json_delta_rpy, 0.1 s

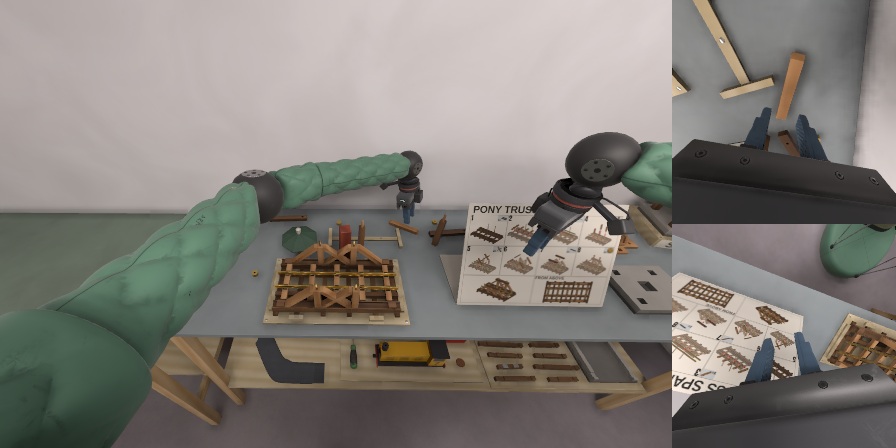R 542 -428 1162, 0 0 -100, -54 84 0, 30. L 875 -252 946, -10 -18 -98, 87 -49 0, 36. Base. Head 1 43. Camera 147 -6 1594, 73 2 -69, 3 -100 -1

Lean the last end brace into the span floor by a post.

{"left": {"position": {"x": 0.4, "y": 0.0, "z": -6.8}}}
